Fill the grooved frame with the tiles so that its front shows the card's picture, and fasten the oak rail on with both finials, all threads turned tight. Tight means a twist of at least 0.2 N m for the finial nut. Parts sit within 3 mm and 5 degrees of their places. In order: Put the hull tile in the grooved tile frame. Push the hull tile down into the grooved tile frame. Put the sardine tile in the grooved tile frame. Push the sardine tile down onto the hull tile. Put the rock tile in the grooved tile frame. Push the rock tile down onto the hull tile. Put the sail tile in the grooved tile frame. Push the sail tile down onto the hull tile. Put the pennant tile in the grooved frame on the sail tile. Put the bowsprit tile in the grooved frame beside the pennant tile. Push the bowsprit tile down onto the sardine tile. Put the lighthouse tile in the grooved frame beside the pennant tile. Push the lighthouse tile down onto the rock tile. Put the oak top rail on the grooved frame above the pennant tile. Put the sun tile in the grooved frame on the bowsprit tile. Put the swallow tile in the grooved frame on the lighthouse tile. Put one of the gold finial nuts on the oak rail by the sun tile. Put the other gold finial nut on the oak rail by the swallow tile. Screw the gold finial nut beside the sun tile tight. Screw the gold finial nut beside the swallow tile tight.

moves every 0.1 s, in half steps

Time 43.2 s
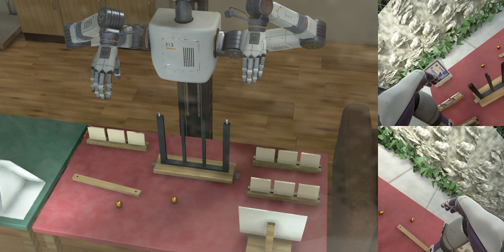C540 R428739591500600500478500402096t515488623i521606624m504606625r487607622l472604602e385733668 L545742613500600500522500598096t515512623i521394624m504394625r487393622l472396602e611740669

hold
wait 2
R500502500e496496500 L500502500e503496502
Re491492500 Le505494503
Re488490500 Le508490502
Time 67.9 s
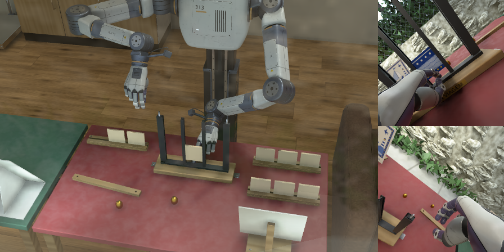C540 R445776616499600500479500402016t515532625i524562625m506562625r490540566l478539560e384728692 L501852619486587452524550583000t533422595i529389621m505460564r490463559l478463554e577778631

R454500509 L502504513
R479500504 L504498518i500500501e511512513
R493500501 L507484524e524514515
L515464536505498498500
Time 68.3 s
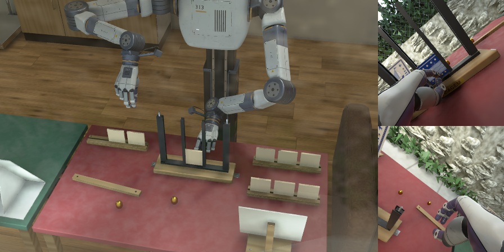C540 R439776618500600500479500402016t515532625i524562625m506562625r490540566l478539560e382727698 L502851623486587452524550583000t533422595i529389621m505460564r490463559l478463554e578780634

L520446543511498497500i500501500
L524436534522498494500
L530436521530496491500e541460475
L531434510537496491500e543450471
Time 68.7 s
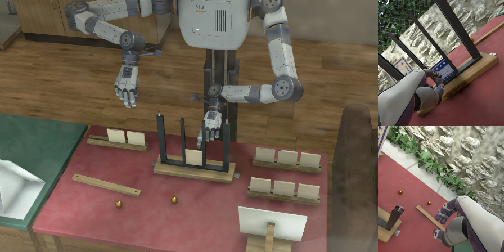C540 R439776618500600500478500402016t515532625i524562625m506562625r490540566l478539560e382727698 L507840630490593464524538589000t533422595i529390621m505460564r490463559l478463554e586776631

L532434509538496489500e544450474
L532436509538496489500e544450479
L532438509538494489500e540452481
L526448507532496492500e533458486
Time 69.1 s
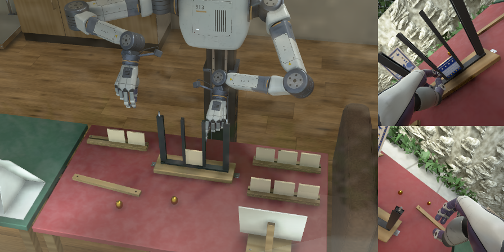C540 R439776617500600500478500402016t515532625i524562625m506562625r490540566l478539560e382727698 L513828632497599488523512597000t533422595i529390621m505460564r490463559l478463554e594766627

L519460506526498494500e524468490
L511478504
L504490500505498498500
hold
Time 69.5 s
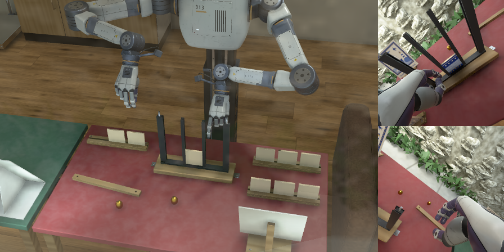C540 R439776617500600500478500402016t515532625i524562625m506562625r490540566l478539560e382728698 L516822634500600500522500598000t533422595i529390621m505460564r490463559l478463554e598762625

hold
hold
Lt500501502m500500501
Lt499515515i499501501m500502512
Lt493547531i497503502m500490541r500499501l501499501
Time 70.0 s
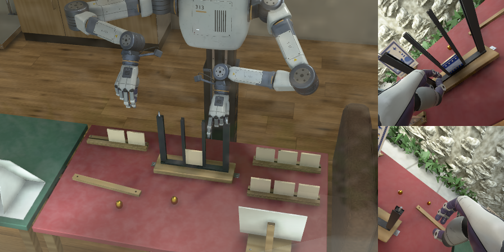C540 R439776617500600500478500402016t515532625i524562625m506562625r490540566l478539560e382728698 L516822634500600500522500598000t533425598i529390621m505460566r490463559l478463554e598762625

Lt487573528i495504503m500459557r500499503l501499503
Lt486573514m501435547r500498506
Lt488548500m501443522l500499504
Lt493525495m501470503
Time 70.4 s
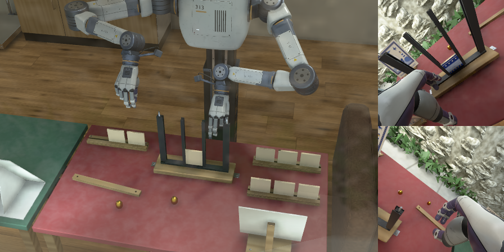C540 R439776617500600500478500402016t515532625i524562625m506562625r490540566l478539560e382728698 L516822634500600500522500598089t519503626i524394624m506405626r490461564l478462558e598762625

Lm500489499l501500501
Lr500499501l501500501
hold
Rt512505500i501510502m500504501r500500501 Lm500499500
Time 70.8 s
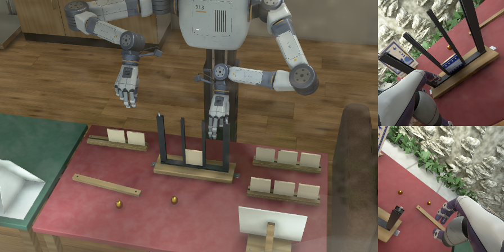C540 R439776617500600500478500402016t515532625i524562625m506562625r490540566l478539560e382728698 L516822634500600500522500598096t515512623i524394624m506394625r490460566l479462560e598762625

Rt536520493i503539499m501522505r500499513l500499503
Rt548538478i503559489m500554501r497523546l497506527
Rt538551463i501563475m499578482r493573549l488538544
Rt508555456i500542476m498568472r493604516l479574527
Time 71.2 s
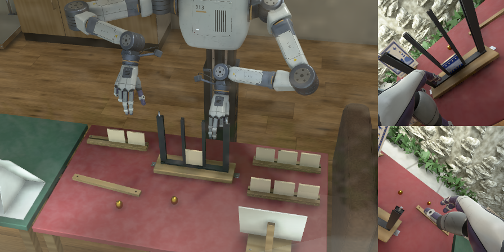C540 R439776617500600500478500402037t564565606i527619617m506614628r487560612l477545587e382728698 L516822634500600500522500598096t515512623i524394624m506394625r490460566l479461560e598762625

Rt493538468r495584486l482575500
Rt489520483m499513487l494547485
Rt493504499i500498502m499498501r500508492l500514490
Rt495494509i501488510m499452524r501484511l501497503
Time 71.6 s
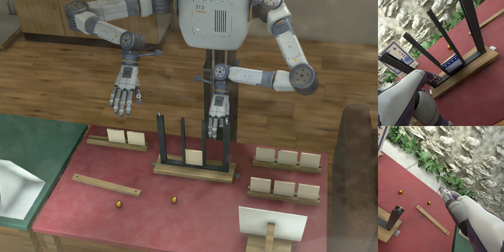C540 R439776617500600500478500402027t559603575i527639602m505651606r482643599l459618590e382728698 L516822634500600500522500598096t515512623i524394624m506394625r490460566l479461560e598762625

Rt490486516i502483513m500404505r504429520l507461515
Rt482480516i502480513m501397458r507398485l516425496
Rt479482511i502486509m501436437r507416450l517427464
Rr504462441l520462450
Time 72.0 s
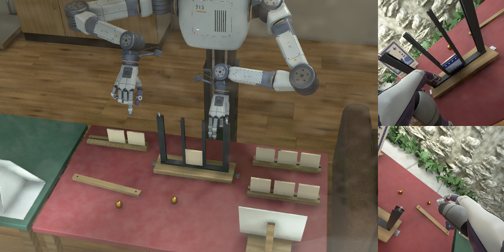C540 R439776617500600500478500402000t540584593i529618617m505540581r489542592l471544588e382728698 L516822634500600500522500598096t515512623i524394624m506394625r490460566l479461560e598762625

Ri500492504l508493470
Rt499497501m500501495l500500491
Rl500500498
Rt500499500
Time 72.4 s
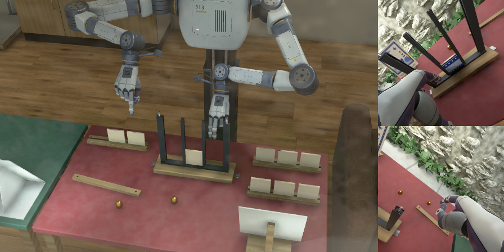C540 R439776617500600500478500402000t533578595i529610621m505540564r490537559l478537557e382728698 L516822634500600500522500598096t515512623i524394624m506394625r490460566l479461560e598762625

Rl500500498
Rl500500498 L504500497t500485502i500508501m500508500
L517502489t500481502i500512501m500512500
L533502477i500513500m500512500
